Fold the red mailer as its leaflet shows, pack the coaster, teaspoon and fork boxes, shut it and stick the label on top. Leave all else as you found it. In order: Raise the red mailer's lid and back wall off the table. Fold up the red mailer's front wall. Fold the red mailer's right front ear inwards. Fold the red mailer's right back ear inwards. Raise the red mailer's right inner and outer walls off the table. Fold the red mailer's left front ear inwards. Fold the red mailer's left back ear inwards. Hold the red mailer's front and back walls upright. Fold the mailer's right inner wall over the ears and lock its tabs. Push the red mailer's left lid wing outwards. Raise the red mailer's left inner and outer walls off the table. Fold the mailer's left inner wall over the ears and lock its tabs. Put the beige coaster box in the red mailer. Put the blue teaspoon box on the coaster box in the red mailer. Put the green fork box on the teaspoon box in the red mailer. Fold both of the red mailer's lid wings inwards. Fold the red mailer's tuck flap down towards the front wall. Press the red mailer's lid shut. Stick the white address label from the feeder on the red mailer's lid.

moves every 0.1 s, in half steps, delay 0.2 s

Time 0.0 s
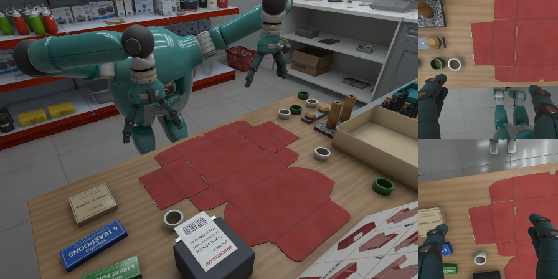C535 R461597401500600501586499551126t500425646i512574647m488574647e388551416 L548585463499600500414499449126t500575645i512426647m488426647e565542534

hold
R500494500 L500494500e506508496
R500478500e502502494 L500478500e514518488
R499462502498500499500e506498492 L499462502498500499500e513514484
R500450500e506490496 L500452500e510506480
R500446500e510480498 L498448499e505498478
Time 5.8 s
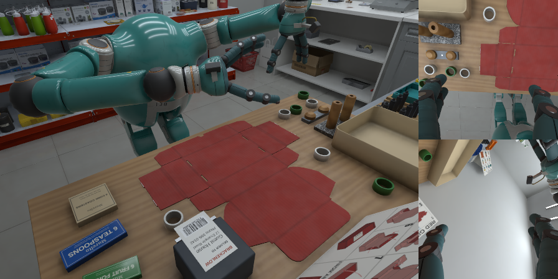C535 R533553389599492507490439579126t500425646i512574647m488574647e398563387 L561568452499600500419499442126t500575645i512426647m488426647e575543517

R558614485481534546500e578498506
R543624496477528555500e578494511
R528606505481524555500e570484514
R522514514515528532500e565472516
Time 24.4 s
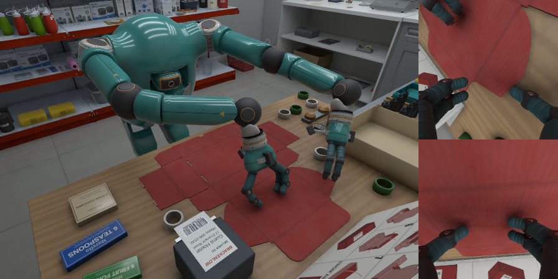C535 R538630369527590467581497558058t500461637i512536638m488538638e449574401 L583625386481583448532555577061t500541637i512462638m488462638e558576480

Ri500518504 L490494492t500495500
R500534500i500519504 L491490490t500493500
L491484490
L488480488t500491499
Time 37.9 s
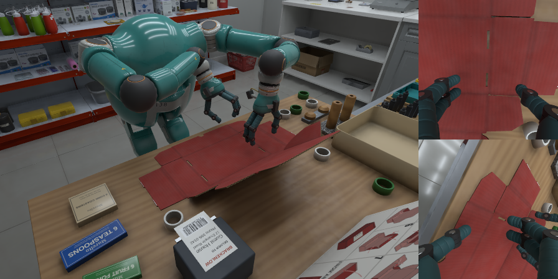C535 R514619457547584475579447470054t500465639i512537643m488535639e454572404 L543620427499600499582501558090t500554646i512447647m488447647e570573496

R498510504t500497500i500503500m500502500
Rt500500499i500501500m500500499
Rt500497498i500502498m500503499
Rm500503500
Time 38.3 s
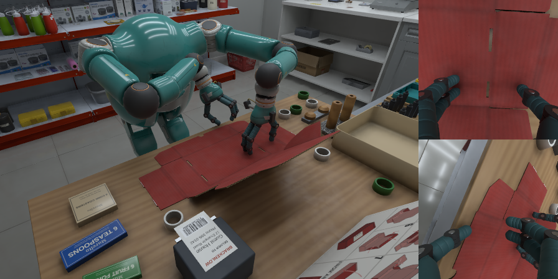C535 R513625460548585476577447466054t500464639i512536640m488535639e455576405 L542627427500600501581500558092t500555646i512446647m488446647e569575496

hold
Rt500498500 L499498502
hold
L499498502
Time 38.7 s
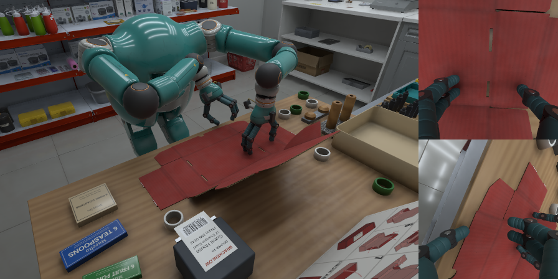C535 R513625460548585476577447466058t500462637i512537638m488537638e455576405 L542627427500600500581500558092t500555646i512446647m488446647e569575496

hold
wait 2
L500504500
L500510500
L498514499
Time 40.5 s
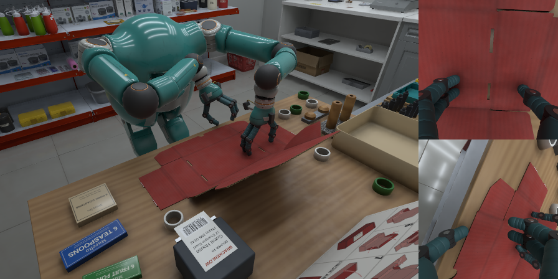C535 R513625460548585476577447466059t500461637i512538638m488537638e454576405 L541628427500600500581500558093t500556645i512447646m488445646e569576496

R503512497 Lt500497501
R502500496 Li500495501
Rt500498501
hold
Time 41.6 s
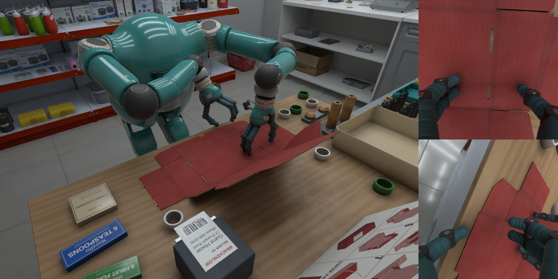C535 R513626460548585476577447466059t500462637i512538638m488537638e454577405 L541628427499600499581501558093t500556645i512447647m488445647e569576496

R508502486 Lt500496501m500502500
R508502486 Lt500495501i500492500
R510502487
R502502496
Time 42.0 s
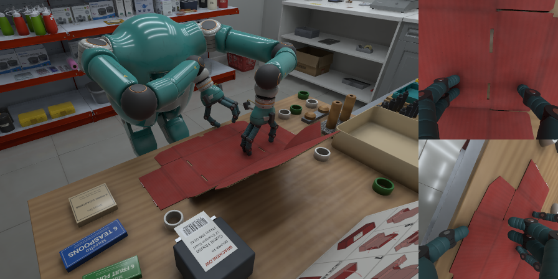C535 R514626458548585476577447466059t500462637i512538638m488537638e453577405 L542628427499600499581501558093t500556645i512447647m488445647e569576496

L500538500
hold
Li500492500
R503502497
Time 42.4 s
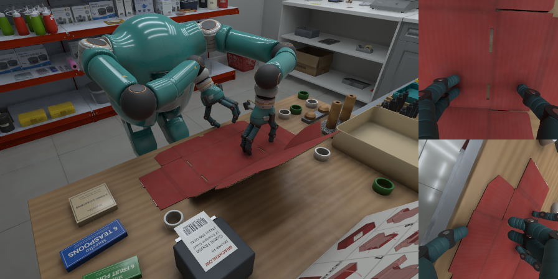C535 R514626458548585476577447466060t500461637i512538638m488537638e453577404 L542628427499600500581501558093t500555645i512446647m488445647e569576496

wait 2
R508504490
R513504484 Li500491500
R515504480t500501501
R514506476498500499500t500503501
R514508478t500505501
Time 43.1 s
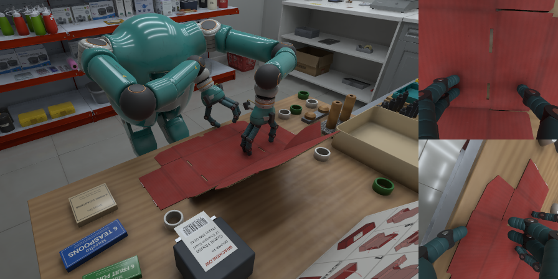C535 R515626458548585477578447466062t500459637i512538638m488537638e453577404 L542628427500600499581501558092t500555645i512446647m488445647e569576496

Rt500507500 L500540500m500502500
R511508479t500509500
R511504479t500510500
R510498480t500511500
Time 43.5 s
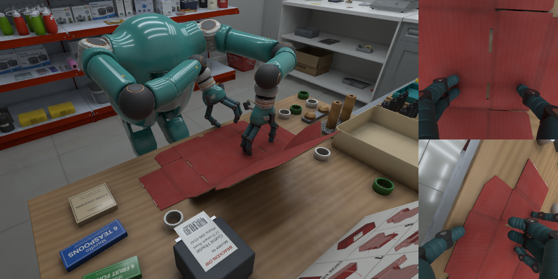C535 R516626457547586478578448465064t500456637i512538638m488537638e452577404 L542628427500600499581501558092t500555645i512446647m488446647e569576496

R510494480t500512499 L497540501
R510488480t500514499 Lt500497501
R510482480t500516498
R513478479t500518497 Lm500501501
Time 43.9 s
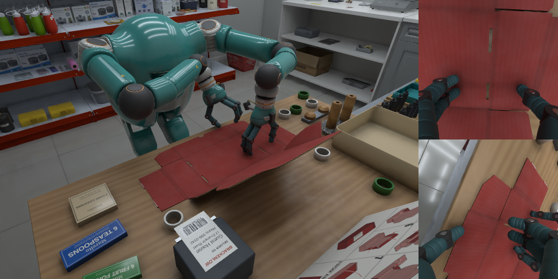C535 R516625456547586478578448465066t500454638i512538638m488537638e452576404 L542628427500600499581501559092t500555645i512445646m488446646e569576496

R514476478t500519497
R516474476t500521496
R518474473t500522496
R521472470t500522495
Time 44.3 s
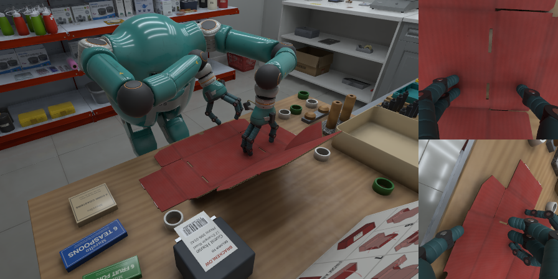C535 R516620456547586478578448465066t500454639i512538638m488537638e452574403 L542628427500600499581501559092t500555645i512445647m488446647e569576496

R521474470t500522495 Lt500498501
R514486482t500521495e497482497
R498500506t500505499
R484508522t500490503 Li500493499m500499500
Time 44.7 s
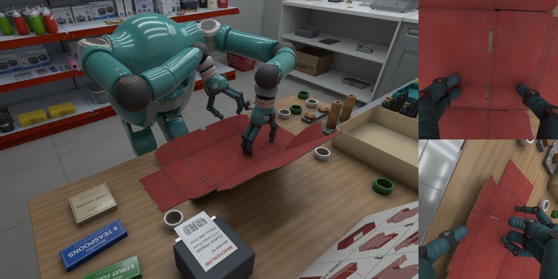C535 R518614452547585477578448465053t500467636i512538638m488537638e451570402 L542628427500600499581501559092t500555645i512445647m488447647e569576496

R484520524t500486504
R490518513t500489502
R498508504t500495500 Li500494500
hold
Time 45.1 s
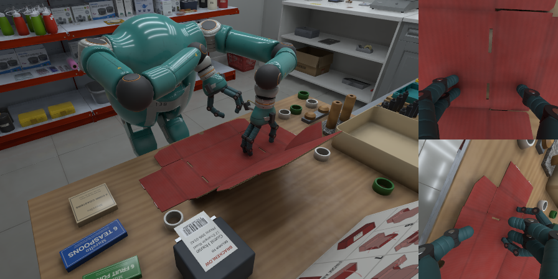C535 R516615456548585476577447466053t500467636i512538638m488538638e453570403 L542628427500600499581501559092t500555645i512445646m488447647e569576496

Rt500499500 Li500498501
Li500499501
hold
Li500500501m500498501
R504502495 Li500501501
Li500502501
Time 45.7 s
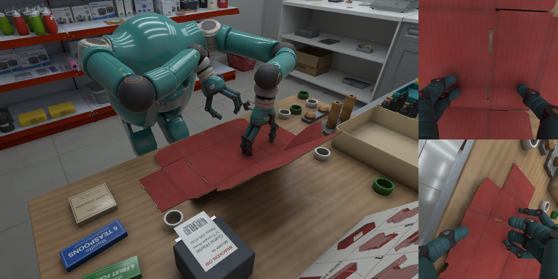C535 R516616456548584476577447466059t500461637i512538638m488538638e453571404 L542628427500600499581500559094t500555645i512442646m488447646e569576496

Lt500498501i500502500
Li500503500
Li500504500m500497500
R490508492501502498500t500499502i500502502m500502502
R465522481502504496500 L500540506i500505500m500496500
R445532475502504496500t500498504i500503504m500503504 Li500505501m500495501
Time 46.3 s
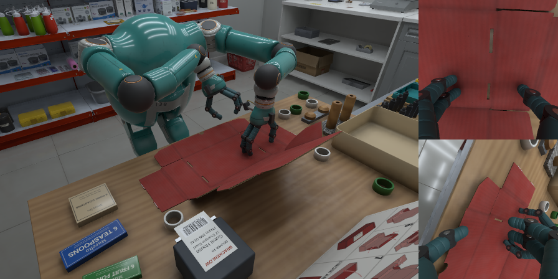C535 R516616456548584476577447466059t500461637i512538638m488538638e453571404 L542628427500600499581500559094t500556646i512443646m488448646e569576496

R437534474502506496500 Lt500497501i500506501
R445528471501508498500e452516476 Lt500496501i500506501
R460518466500510500500e457504478 Li500507501m500494501
R480508466500508500500t500499500
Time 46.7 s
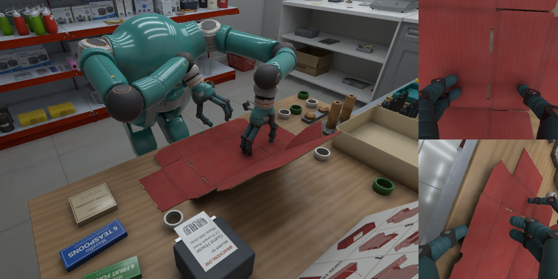C535 R505621452550583475574444463065t500459641i512541642m488541642e445576398 L542628427501600499581500559094t500556646i512443646m488448646e569576496

R500506468
R515500474 Li500506501m500493500
R516494483 Li500506501
R513480484 Lt500496501i500507501
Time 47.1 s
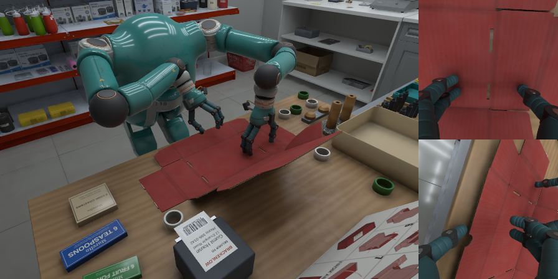C535 R500624445549583472572444460066t500458641i512541642m488541643e436576395 L542628427500600498581501559093t500556646i512445646m488447647e569576496

R518460477t500502500 Lm500492500
R523450464500504500500t500503500
R529454456500508500500t500504500
R530464448500514500500t500506500
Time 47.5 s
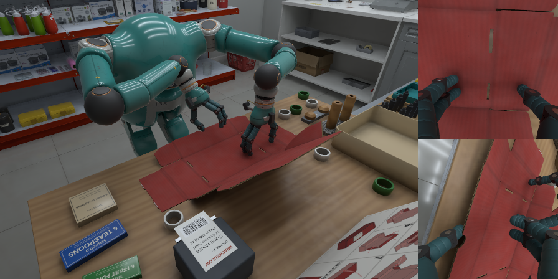C535 R502619442549583473572444460069t500455641i512541642m488541643e435573394 L542628427500600498581501559093t500556645i512445646m488447647e569576496

R530476439500524500500t500507500e500478500 Lt500496501i500508501m500491500
R528490433498532499500t500507500e503486499
R523506434498536499500t500507500e509498504
R521516439500534500500t500507500 Li500508501
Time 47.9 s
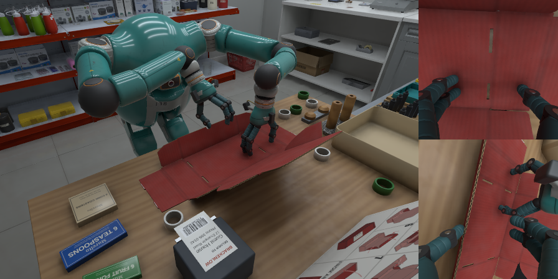C535 R508611432545583468567444451069t500455642i512541642m488541643e434567393 L542628427500600498581501559093t500556645i512445646m488447647e569576496

R520526446500528500500
R516526457498520499500t500505499 Li500508501m500491499
R508518475498510499500 Li500509501m500490499
R497502501498500499500
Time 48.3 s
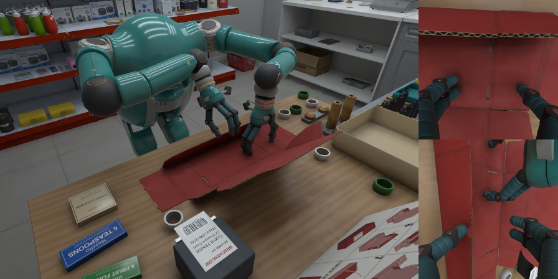C535 R512613420536583458554445436066t500458642i512541642m488541643e436568393 L542628427500600498581501559092t500555645i512445646m488447647e569576496

R483486525497494501500 Lm500498500
R474480548497486501500t500502500 Lm500506501
R472490562500474500500e498490499 Lt500494501i500507502m500507500
R475506565500468500500t500499501e498498499 Lt500495501i500505502m500501500
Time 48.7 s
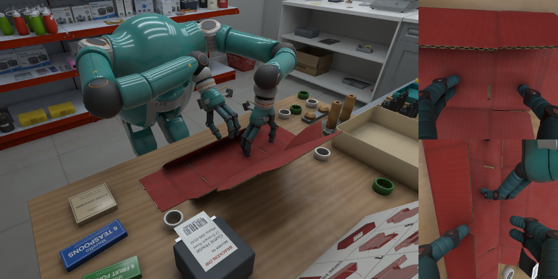C535 R510613420535583457552444436063t500461641i512541642m488541643e436568394 L541628426500600499581500559098t500557645i512446646m488438646e569576495

R476520564500466500500t500498501e498508499 Lt500493501m500502501
R483522551500472500500t500497501 Lt500490501i500506501m500504501
R492514525501484503500t500497500 Lm500505501
Lt500490501i500507501m500506501
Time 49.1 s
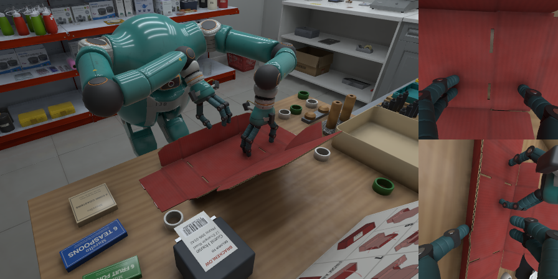C535 R504613435544582465565443449063t500461642i512541642m488541643e436568394 L542628426500600499581500559096t500557645i512446646m488442646e569576495

R502502496502500501500 Lm500505501
Lt500491501i500506501
R485502489500490500500t500501499i500499499m500499499 Lt500492501m500504501
R449504472500466500500 Li500505501
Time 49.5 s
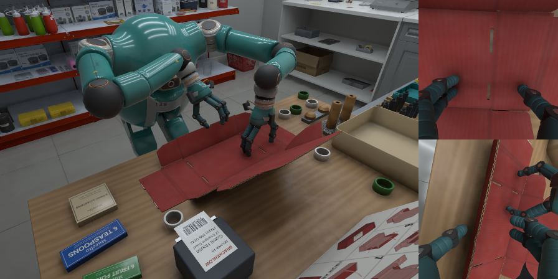C535 R503614438546583468568444453066t500458642i512541642m488541643e436569394 L542628427500600499581500559095t500556645i512446646m488442646e569576496

R438504472500454500500t500501500i500498500m500499500e367528466
R460502486498464499500t500504500i500496500m500497500e415604495 Lt500493501
R481502488500482500500t500500501i500499500m500499500e461666525
R492500488498488499500t500503500i500498500m500497500e497690555 Lt500493501m500503501
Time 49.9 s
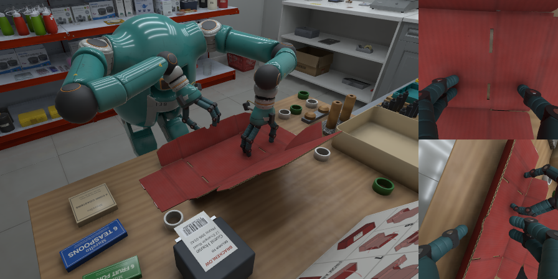C535 R495615435552583478576444468064t500459641i512540642m488540642e418571388 L542628427500600499581500559096t500556645i512446646m488442646e569576496

R490500487496488498500t500506499i500496499m500495499e520692588 Li500504501
R484506482499494502500t500507499i500495499m500495499e524660599
R487510484t500505499e514588564
R497506492501502503500t500494499i500504500m500504499
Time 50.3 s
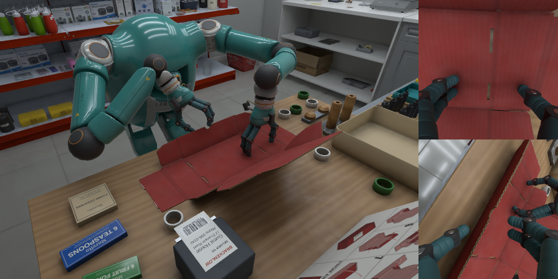C535 R491614433555582485579443479057t500463641i512537641m488537642e415609399 L542628427500600499581501559096t500556645i512446646m488442646e569576496

R499500491500500500500t500493499i500505500 L502502496500500500500
R499498491500500500500
hold
hold
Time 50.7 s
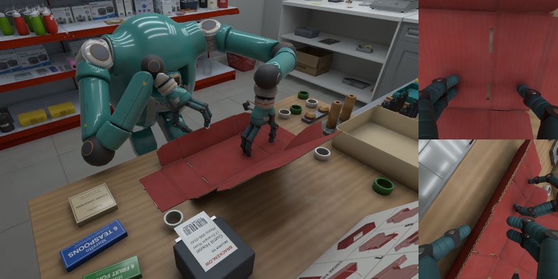C535 R489614431555582485580443480058t500462640i512537641m488537641e415617405 L542628427500600499581500559092t500554645i512447646m488442647e569576496

hold
R502500496 Lt500501500
Li500499500m500499500
R501500498 Lt500502500i500498500
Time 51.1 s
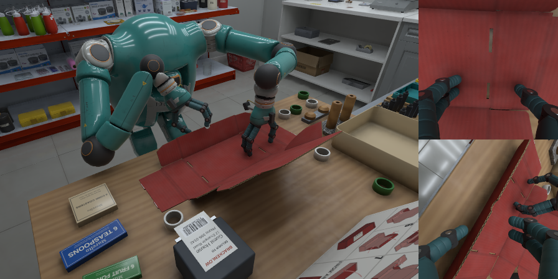C535 R489614431555582485580443480062t500460640i512539641m488539641e416617405 L542628427501600499581500559087t500551646i512449647m488445647e569576496

hold
Lt500502500
Li500498500m500499499
hold
Li500498500
R493492491500492500500t500501499 Lt500502500m500499500
R475472466499476502500t500504500i500498500m500497500e438460466
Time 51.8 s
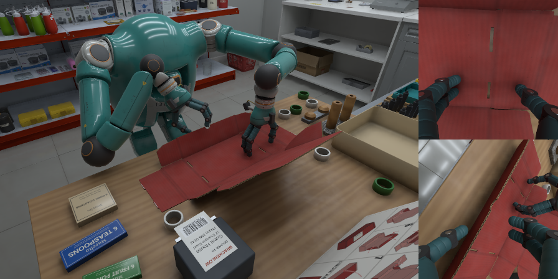C535 R489614430555582485580443480062t500460640i512539641m488539641e416617405 L542628426500600499581501559090t500553646i512448647m488444647e569576496

R458456444501462503500t500501499i500501500m500499500e391424444
R449454435502458501500t500503500i500497500m500497500e374418454
R455462447502464501500t500507499i500494499m500495499e403448479
R475478472500480500500t500509499i500493499m500493499
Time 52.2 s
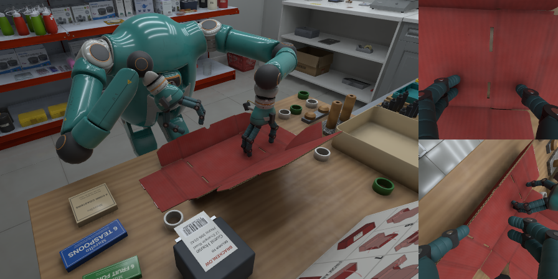C535 R483607422556583496583444496059t500462639i512538641m488538641e404608398 L542628426500600499581500559092t500554646i512448647m488443647e569576496

Rt500507498i500495499m500495499
Rt500503499
Rt500491500i500505499m500506499
Rt500492501i500505500m500505500
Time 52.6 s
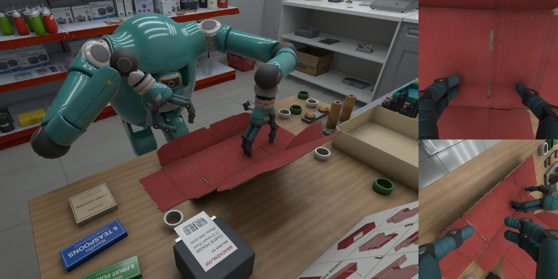C535 R478603417556583503582444507044t500471637i512532640m488532640e391601395 L542628426500600499581501559092t500554646i512447647m488443647e569576496

Rt500492500i500505499m500505499
R499502502
hold
hold
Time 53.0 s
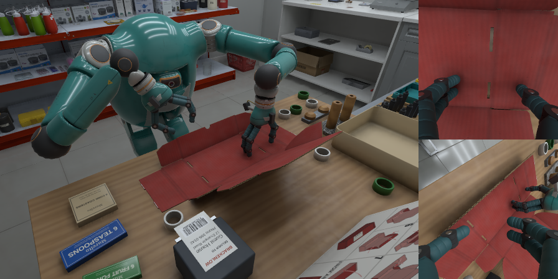C535 R478603417556583503582444506057t500462638i512537639m488537639e391601395 L542628426500600499581501559092t500554646i512447647m488443647e569576496

hold
Re490490498
Re472462490
Re459440485
Re460430486
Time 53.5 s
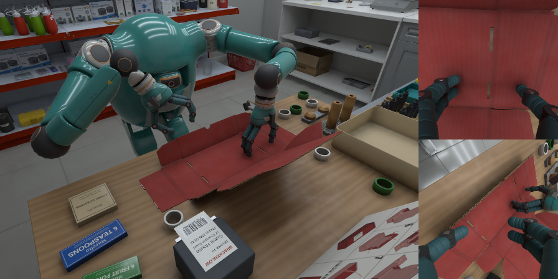C535 R478603417556583503582444506059t500461637i512537639m488537638e390600395 L542628426500600499581501559092t500554646i512447647m488443647e569576496

Re461428490
R500500500e464428494
Re467430497
Re474434500
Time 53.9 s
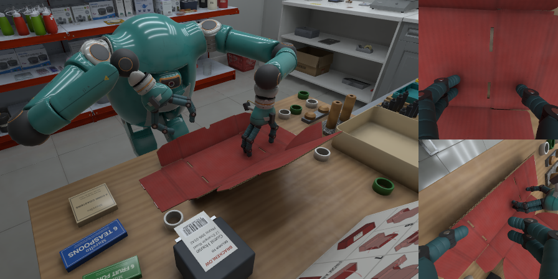C535 R478603417556583503583444506059t500461637i512537639m488537638e382586392 L542628426500600499581501559092t500554646i512447647m488443647e569576496

Re478436502
R498500499502500501500e481448503
hold
R501500498
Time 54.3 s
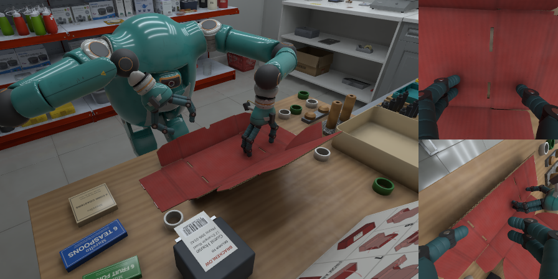C535 R478603418556583503582444507059t500461637i512537639m488537638e377571392 L542628426500600499581501559092t500554646i512447647m488443647e569576496

hold
hold
hold
L500508500
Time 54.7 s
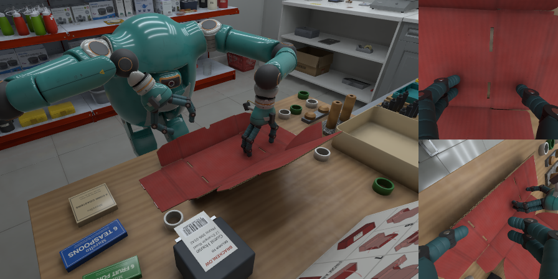C535 R478603417556583503583444506059t500461637i512537639m488537638e376568392 L542628426500600499581501559092t500554646i512447647m488443647e569576496

L500514500
L502518501
L502522501502500501500
L502524501
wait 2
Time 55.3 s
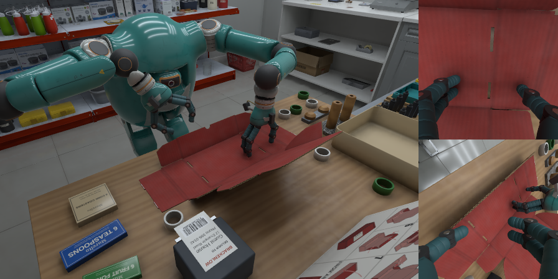C535 R478603418556583503583444506059t500461637i512537639m488537638e376568392 L542628426500600499581501559093t500555645i512448646m488443647e569576496

hold
R473518476500490500500 L501526503
R446534454500482500500
R432540444500478500500
R437540448500478500500
R454550475500482500500
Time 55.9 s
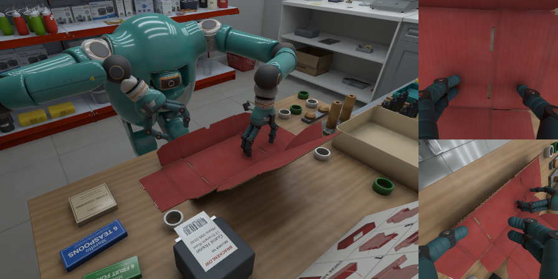C535 R472607413556583507582444512059t500461637i512537639m488537638e366566397 L542628426500600499581501559093t500555645i512448646m488443647e569576495

R478556506500486500500
R517540531
R552518541
R554496510
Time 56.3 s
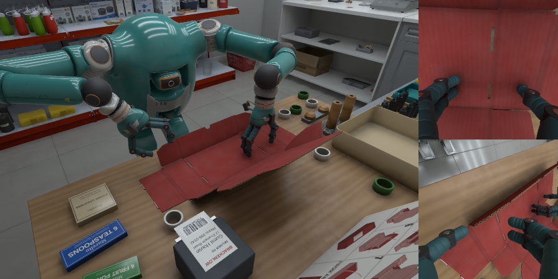C535 R462617408555582515579443523059t500461637i512537639m488537638e356561403 L542628426500600499581501559093t500555645i512448646m488443647e569576495

R544482473e545520475
R544476462500492500500
R553476470500484500500
R566476486499478502500
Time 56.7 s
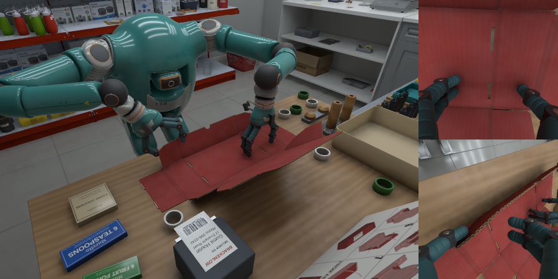C535 R471617410554583515579444523059t500461637i512537639m488537638e365571397 L542628426500600499581501559093t500555645i512448646m488443647e569576495

R573482506499474502500t500502499
R569490526500472500500
R559498540500474500500
R546506551500478500500
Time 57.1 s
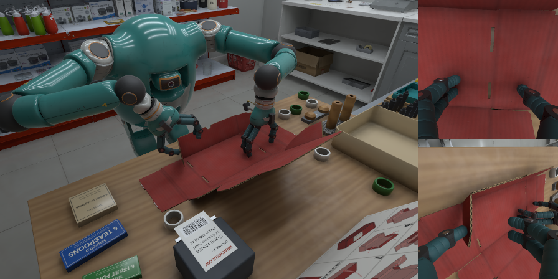C535 R484613408551583524575444535060t500460638i512537639m488537638e382577391 L542628426500600499581501559093t500555645i512448646m488443647e569577495

R531514561500482500500t500502500
R515520563500490500500
R503522560500496500500
R500514537
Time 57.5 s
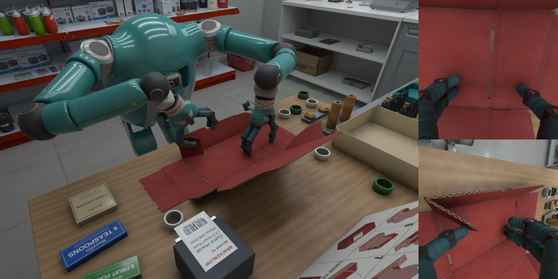C535 R494613419546583532568444548059t500461637i512537639m488537638e396582389 L542628426500600499581501559093t500555645i512448646m488443647e569577495

R500504506
R500490463e487484499
R497480429t500499500
R478478422
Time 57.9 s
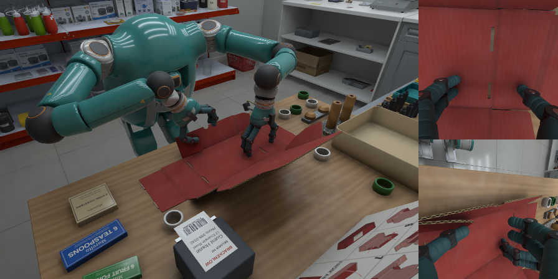C535 R494616427545583533567444549058t500463637i512537639m488537638e398584389 L542628426500600499581501559093t500555645i512448646m488443647e569577495

R458486433
R446484454
R444484468
R471494449496494494500
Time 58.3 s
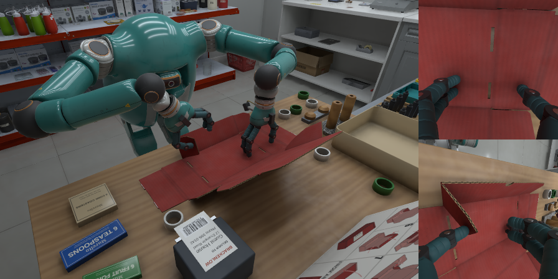C535 R489612413545583533567444549058t500462637i512537639m488537638e390579389 L542628426500600499581501559093t500555645i512448646m488443647e569576495

R504506422494488489500
R519510408492488488500
R521510407492488488500
R519510406491486485500
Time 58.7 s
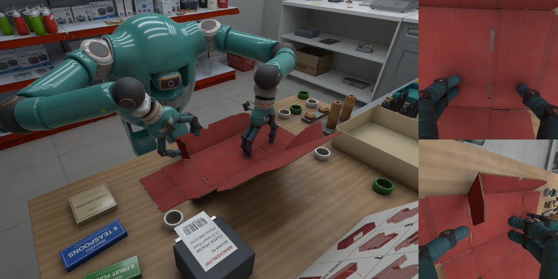C535 R483610401548581533562442553058t500462637i512537639m488537638e383578391 L542628426500600499581501559093t500555645i512448646m488443647e569576495

R519510406491486485500e533508494
R519510406490488487500
R522514410490488487500
R530528423493490491500
